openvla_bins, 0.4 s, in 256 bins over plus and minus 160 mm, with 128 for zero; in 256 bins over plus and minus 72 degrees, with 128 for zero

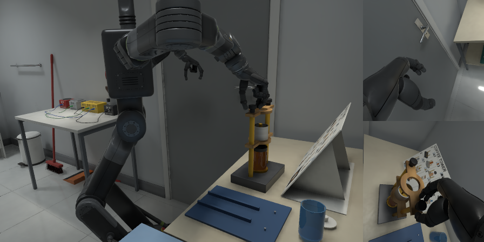R 246 -55 885, 5 97 26, 96 -11 26, 35, tips 15 22 125, 24 71 125, 6 72 125, -10 40 65, -22 40 57. L 71 -260 1526, 5 96 26, -97 11 -22, 70, tips 15 -4 124, 24 -89 126, 6 -90 126, -10 -40 66, -22 -39 59. Base. Camera 503, -5 -96 -27

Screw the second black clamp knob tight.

128 128 128 125 74 113 91 128 128 128 128 128 128 128 128 128 128 128 129 127 128 129 128 128 128 128 128 128 187 128 128 128 128 128 128 128 128 128 128 128 128 128 128 128 128 128 128
